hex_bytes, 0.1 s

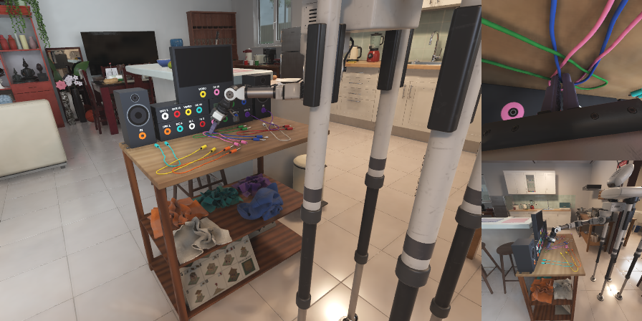R -166 392 1325, -51 85 14, -24 2 -97, 6. Base. Camera 1209, -2 39 92, 100 5 0

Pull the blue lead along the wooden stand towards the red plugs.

7FC8017FE800800800F27800800800
